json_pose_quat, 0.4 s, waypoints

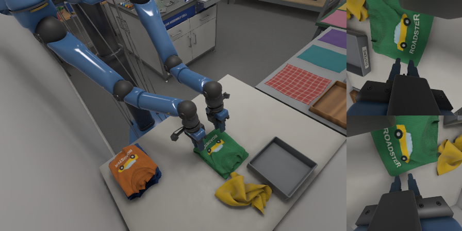R 664 19 90, 25 0 -97, 97 0 25, 22. L 660 160 90, 24 1 -97, -97 0 -24, 22. Base. Camera 946 -209 796, -56 28 -78, 61 78 -16
{"right": {"position": [0.664, 0.019, 0.090], "rotation": [0.088, 0.701, 0.703, 0.087], "gripper": 0.022}, "left": {"position": [0.660, 0.160, 0.090], "rotation": [0.090, -0.702, 0.701, -0.085], "gripper": 0.022}, "base": [0.000, 0.000, 0.000]}

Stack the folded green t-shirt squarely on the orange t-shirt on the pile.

{"right": {"position": [0.668, 0.019, 0.087], "rotation": [0.083, 0.701, 0.703, 0.082]}, "left": {"position": [0.664, 0.160, 0.087], "rotation": [0.083, -0.703, 0.702, -0.077]}, "base": [0.004, 0.000, 0.000]}
